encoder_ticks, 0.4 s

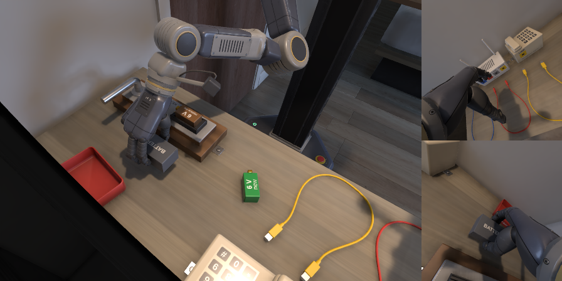R joints -42 54 60 83 -33 -75 -22, 612 -147 810, 0 0 -100, 100 0 0, 43, tips 15 18 124, 23 76 125, 7 76 125, -10 43 56, -22 42 51. L joints 62 71 -46 98 59 -99 16, 505 353 985, 0 0 -100, -100 0 0, 96, tips 15 12 123, 21 -106 124, 4 -106 125, -13 -107 122, -28 -104 102. Torso joints 470. Base. Camera 825 138 1288, -51 -33 -79, -59 81 4
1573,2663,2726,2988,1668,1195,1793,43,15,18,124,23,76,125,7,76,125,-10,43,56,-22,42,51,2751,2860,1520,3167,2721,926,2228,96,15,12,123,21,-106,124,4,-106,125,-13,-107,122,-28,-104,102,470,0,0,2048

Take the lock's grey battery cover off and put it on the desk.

1568,2629,2739,2975,1691,1230,1801,28,22,73,96,20,44,115,5,45,112,-10,43,56,-21,42,51,2751,2860,1519,3167,2721,926,2228,96,15,12,123,21,-106,124,4,-106,125,-13,-107,122,-28,-104,102,470,0,0,2048
